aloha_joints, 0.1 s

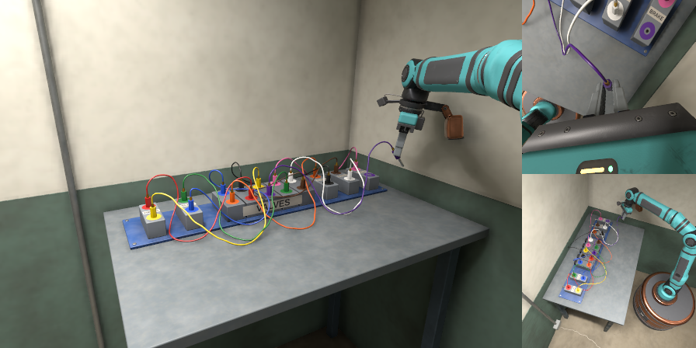R joints 32 10 84 8 83 110, 680 -352 179, 12 9 -99, 61 -79 0, 14. Base. Camera 8 513 452, 82 -47 -32, -50 -87 0
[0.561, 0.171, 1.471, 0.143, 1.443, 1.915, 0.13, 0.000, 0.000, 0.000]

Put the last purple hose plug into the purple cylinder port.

[0.590, 0.193, 1.437, 0.283, 1.367, 2.002, 0.00, 0.000, 0.000, 0.000]
